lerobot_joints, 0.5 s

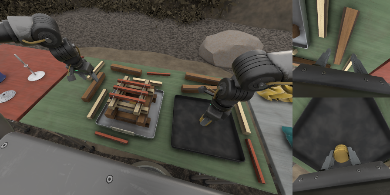R joints 108 29 -112 128 -69 4 -55, 417 -193 50, 0 1 -100, 88 -47 0, 41. L joints 121 61 -126 113 -68 -2 141, 507 441 84, 26 1 -97, -4 100 0, 64. Torso joints 613. Base. Camera 123 18 522, 59 15 -79, 24 -97 0
{"right_j1.pos": 107.9, "right_j2.pos": 28.6, "right_j3.pos": -112.4, "right_j4.pos": 128.5, "right_j5.pos": -69.4, "right_j6.pos": 3.8, "right_j7.pos": -54.7, "right_grip.pos": 37, "left_j1.pos": 120.6, "left_j2.pos": 61.5, "left_j3.pos": -125.6, "left_j4.pos": 112.7, "left_j5.pos": -67.7, "left_j6.pos": -1.9, "left_j7.pos": 140.6, "left_grip.pos": 58, "t1.pos": 613.2, "forward.pos": 0.0, "left.pos": 0.0, "turn_left.pos": 0.0}

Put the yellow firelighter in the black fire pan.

{"right_j1.pos": 105.3, "right_j2.pos": 28.2, "right_j3.pos": -113.5, "right_j4.pos": 127.4, "right_j5.pos": -68.9, "right_j6.pos": 1.1, "right_j7.pos": -55.5, "right_grip.pos": 33, "left_j1.pos": 111.6, "left_j2.pos": 62.2, "left_j3.pos": -122.5, "left_j4.pos": 111.4, "left_j5.pos": -64.5, "left_j6.pos": -7.0, "left_j7.pos": 138.7, "left_grip.pos": 58, "t1.pos": 613.7, "forward.pos": 0.0, "left.pos": 0.0, "turn_left.pos": 0.0}
